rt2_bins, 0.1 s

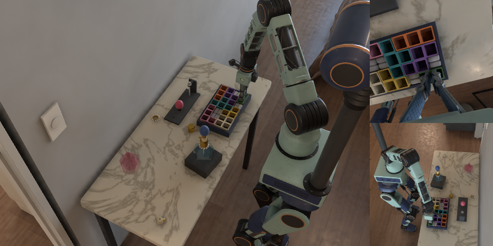R 350 -331 47, 0 1 -100, -1 -100 -1, 6. Base. Camera -28 911 1395, 31 -56 -77, -88 -47 -2

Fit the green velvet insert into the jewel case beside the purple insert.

0 128 128 128 128 128 128 216 128 128 128
